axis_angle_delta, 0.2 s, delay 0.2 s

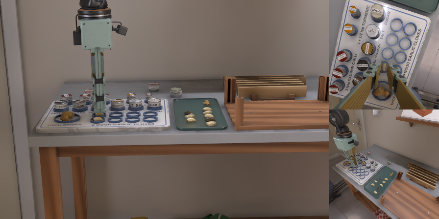R 429 -579 52, 0 0 -100, -99 -16 0, 21. Camera -1025 -741 472, 96 -1 -29, -2 -100 -1

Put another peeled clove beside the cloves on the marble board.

position: -1.4 -7.7 1.1; rotation: 0.07 0.01 1.00 0.8
